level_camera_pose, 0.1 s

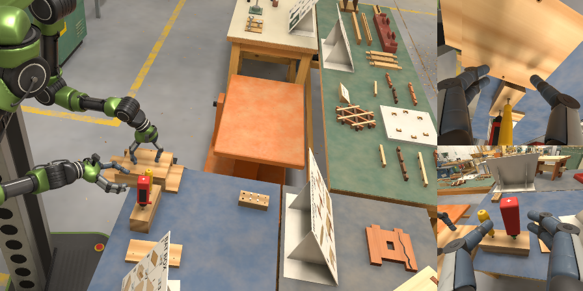R -230 1106 1111, 95 30 3, 2 2 -100, 57, tips 0 -38 146, 12 37 146, -12 37 147. L -181 1201 1326, 0 99 -16, 98 3 17, 68, tips 0 43 146, 12 -42 146, -12 -42 147. Base. Camera 2108, 6 64 77, 100 -9 0
R443777528595530503502502400057t500500500i500500500m500500500 L455800582500599484598503517068t500500500i500500500m500500500 B500500500

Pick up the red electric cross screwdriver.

R442777528596529503503500400058
